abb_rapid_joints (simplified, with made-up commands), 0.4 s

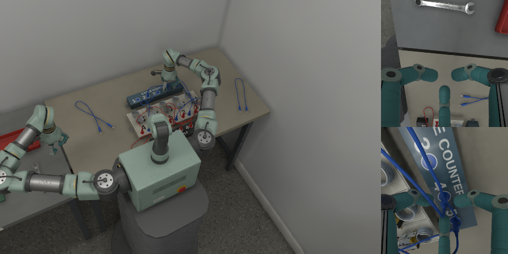R joints 97 42 -112 67 -105 91 -134, 597 -361 69, 0 0 -100, 63 -77 0, 34, tips 0 -27 133, 21 12 132, -21 12 132. L joints 97 66 -82 121 -125 126 48, 394 328 186, 0 1 -100, 81 58 0, 24, tips 0 20 133, 17 -10 132, -17 -10 133. Torso joints 368. Base. Camera -520 328 1540, 45 -37 -81, -50 -86 11
T_ROB_R: MoveAbsJ [97.0,41.8,-111.6,67.1,-105.5,91.3,-133.5], v10, fine, tool0;
T_ROB_R: g_MoveTo 34.1;
T_ROB_R: Set_thumb [0.0,-26.6,133.4];
T_ROB_R: Set_index [21.0,12.1,131.9];
T_ROB_R: Set_middle [-21.2,12.0,132.0];
T_ROB_L: MoveAbsJ [97.2,65.9,-82.1,121.4,-124.5,126.0,47.6], v10, fine, tool0;
T_ROB_L: g_MoveTo 23.8;
T_ROB_L: Set_thumb [0.0,20.1,132.9];
T_ROB_L: Set_index [16.9,-9.9,132.4];
T_ROB_L: Set_middle [-17.5,-9.9,133.0];
Set_torso [367.7];
Set_base [0.0,0.0,0.0];

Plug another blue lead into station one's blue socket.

T_ROB_R: MoveAbsJ [102.5,41.7,-112.0,70.6,-105.7,96.1,-132.2], v100, fine, tool0;
T_ROB_R: g_MoveTo 45.7;
T_ROB_R: Set_thumb [0.0,-30.6,133.0];
T_ROB_R: Set_index [27.3,15.9,132.5];
T_ROB_R: Set_middle [-27.3,15.8,132.6];
T_ROB_L: MoveAbsJ [97.1,66.0,-82.0,121.5,-124.5,126.0,47.7], v10, fine, tool0;
T_ROB_L: g_MoveTo 24.0;
T_ROB_L: Set_thumb [0.0,20.3,133.0];
T_ROB_L: Set_index [16.9,-10.3,133.1];
T_ROB_L: Set_middle [-17.7,-10.0,133.1];
Set_base [-0.1,-0.2,0.0];
